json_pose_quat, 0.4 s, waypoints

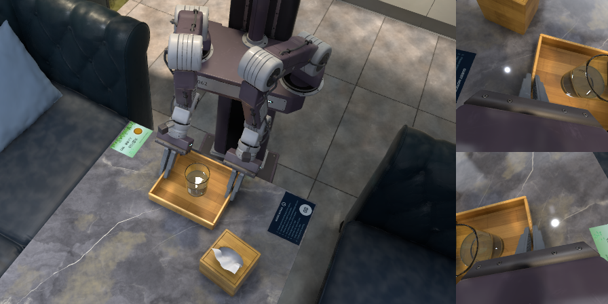R 403 -155 780, 56 -9 -82, -16 -99 0, 8. L 409 75 778, 56 -9 -82, -16 -99 0, 7. Camera 1118 181 2003, -58 -11 -81, -29 95 8
{"right": {"position": [0.403, -0.155, 0.780], "rotation": [0.024, 0.952, -0.079, 0.295], "gripper": 0.008}, "left": {"position": [0.409, 0.075, 0.778], "rotation": [0.024, 0.951, -0.077, 0.298], "gripper": 0.007}}

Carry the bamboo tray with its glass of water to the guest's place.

{"right": {"position": [0.403, -0.155, 0.785], "rotation": [0.025, 0.952, -0.080, 0.295], "gripper": 0.000}, "left": {"position": [0.410, 0.073, 0.784], "rotation": [0.025, 0.951, -0.078, 0.298], "gripper": 0.000}}
